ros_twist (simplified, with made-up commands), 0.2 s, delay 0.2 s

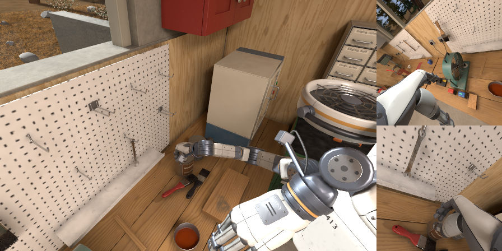R 395 -514 1086, 11 -11 -99, 38 -91 15, 6, tips 15 36 124, 23 57 125, 7 58 125, -10 40 66, -21 39 59. L 383 -15 1407, 0 0 -100, -100 0 0, 96, tips 15 12 123, 21 -106 124, 4 -106 125, -13 -107 122, -28 -104 102. Camera 546 123 1809, -22 -76 -61, -97 23 5

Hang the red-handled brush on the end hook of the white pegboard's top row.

right_twist: {linear: {x: 0.072, y: 0.016, z: -0.194}, angular: {x: 0.17, y: 0.22, z: 0.01}}
right_gripper: {position: 0.007}
right_thumb: {thumb_x: 0.000, thumb_y: 0.000, thumb_z: 0.000}
right_index: {index_x: 0.000, index_y: 0.000, index_z: 0.000}
right_middle: {middle_x: 0.000, middle_y: 0.000, middle_z: 0.000}
right_ring: {ring_x: 0.000, ring_y: 0.000, ring_z: 0.000}
right_little: {little_x: 0.000, little_y: 0.000, little_z: 0.000}
left_twist: {linear: {x: 0.000, y: 0.000, z: 0.000}, angular: {x: 0.00, y: 0.00, z: 0.00}}
left_gripper: {position: 0.096}
left_thumb: {thumb_x: 0.000, thumb_y: 0.000, thumb_z: 0.000}
left_index: {index_x: 0.000, index_y: 0.000, index_z: 0.000}
left_middle: {middle_x: 0.000, middle_y: 0.000, middle_z: 0.000}
left_ring: {ring_x: 0.000, ring_y: 0.000, ring_z: 0.000}
left_little: {little_x: 0.000, little_y: 0.000, little_z: 0.000}
